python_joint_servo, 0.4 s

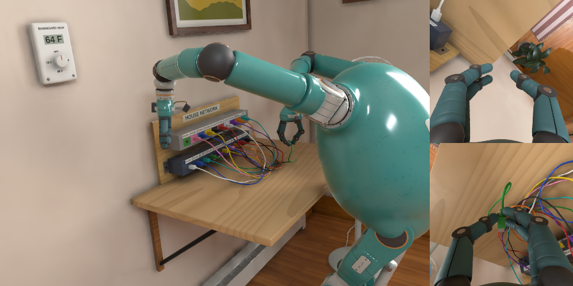R joints 114 47 -81 133 92 -85 62, 322 -56 131, 11 -7 -99, 66 75 2, 8, tips 0 -13 145, 12 10 146, -12 14 147. L joints 140 86 -122 90 110 -78 -22, 525 416 233, 11 7 -99, -71 70 -3, 30, tips 0 24 146, 12 -23 147, -12 -23 146. Torso joints 437. Base. Camera -387 1195 553, 64 -72 -27, -76 -64 -9
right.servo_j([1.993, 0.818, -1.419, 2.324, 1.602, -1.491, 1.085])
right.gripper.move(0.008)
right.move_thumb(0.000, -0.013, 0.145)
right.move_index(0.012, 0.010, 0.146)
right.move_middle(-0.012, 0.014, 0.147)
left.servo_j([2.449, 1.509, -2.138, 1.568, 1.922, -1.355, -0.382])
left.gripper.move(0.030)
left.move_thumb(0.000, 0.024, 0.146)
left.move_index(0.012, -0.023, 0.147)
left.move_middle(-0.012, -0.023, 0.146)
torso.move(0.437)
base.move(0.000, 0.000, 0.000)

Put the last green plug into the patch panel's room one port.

right.servo_j([2.053, 0.686, -1.368, 2.160, 1.665, -1.518, 0.900])
right.gripper.move(0.000)
right.move_thumb(0.000, 0.002, 0.138)
right.move_index(0.012, -0.001, 0.141)
right.move_middle(-0.012, 0.000, 0.141)
left.servo_j([2.447, 1.508, -2.138, 1.568, 1.923, -1.354, -0.382])
left.move_thumb(0.000, 0.025, 0.145)
left.move_index(0.012, -0.023, 0.146)
